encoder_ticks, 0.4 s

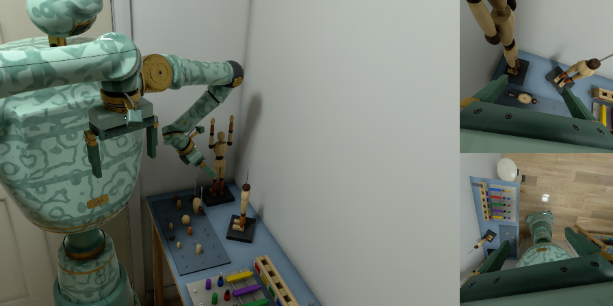R joints 123 17 -93 101 -94 109 -132, 348 -18 645, 0 1 -100, 0 -100 -1, 110. L joints 24 84 -130 128 11 -103 38, -14 504 240, 17 61 -78, 97 -26 1, 110. Torso joints 515. Base. Camera 965 -336 1080, -61 60 -51, 67 74 7
3451,2237,988,3197,977,3293,550,110,2316,3006,566,3506,2175,871,2479,110,515,0,0,2048

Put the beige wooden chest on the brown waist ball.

3451,2237,987,3197,977,3293,549,110,2155,2780,668,3248,2203,861,2552,110,515,0,0,2048
